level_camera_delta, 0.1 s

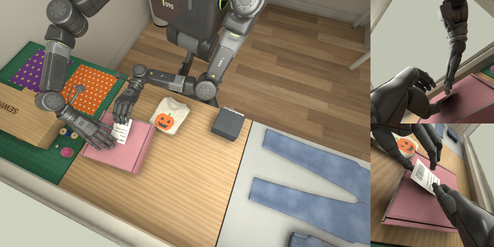R -399 711 248, -10 99 7, 80 12 -58, 29, tips 55 104 74, 27 143 96, 4 153 102, -17 145 98, -40 123 85. L -283 659 281, -22 60 -77, 17 80 58, 36, tips 15 -19 124, 21 -70 125, 4 -70 126, -12 -70 122, -28 -72 109. Base. Camera 779, -1 93 37, 100 1 0

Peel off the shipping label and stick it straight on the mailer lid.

R500500500500500500499t500500500i500500500m499500500r500500499 L504487513500500500505t500503499i500497500m500497500r500497500l500497500 B500500500
